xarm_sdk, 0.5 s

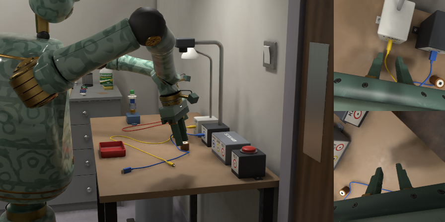R 494 -88 119, 23 -3 -97, -59 -80 -11, 30. L 607 346 91, 42 2 -91, 2 -100 -1, 29. Base. Camera 191 -1355 503, 19 96 -22, 98 -20 -1
right.set_servo_cartesian([493.7, -88.3, 119.3, -173.3, -11.8, -37.8])
right.set_gripper_position(231)
left.set_servo_cartesian([606.9, 345.8, 90.8, -179.4, -25.1, 0.8])
left.set_gripper_position(221)
base.move(0.0, 0.0, 0.0)

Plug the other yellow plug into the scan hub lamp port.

right.set_servo_cartesian([473.5, -1.6, 62.5, -180.0, -23.4, -62.9])
left.set_servo_cartesian([524.9, 334.4, 118.5, -179.6, -21.9, 0.2])
base.move(0.1, -0.1, 0.0)
